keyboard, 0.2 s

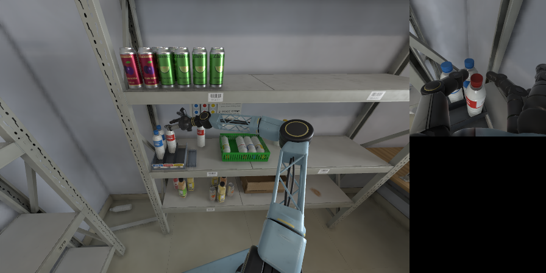R -239 473 849, -91 28 32, 33 0 94, 38, tips 0 -32 176, 30 122 159, 0 29 178, -30 123 159. Base. Head -15 34. Camera 1651, 0 56 83, 100 0 0

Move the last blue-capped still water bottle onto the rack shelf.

> d31 r23 s5 i1 e1 j2 x1
